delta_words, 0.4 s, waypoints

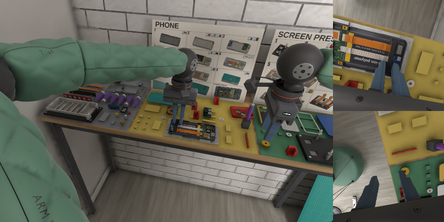R 303 386 410, 0 100 0, 22 0 98, 40. L 54 459 538, -4 98 -19, -98 0 20, 13. Camera 488, 2 62 79, 100 -3 0

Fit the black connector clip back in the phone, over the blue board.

R near 1 tipaway 0 L left 4 up 4 near 18 tipaway 9 cw 1 tipright 2 close 6
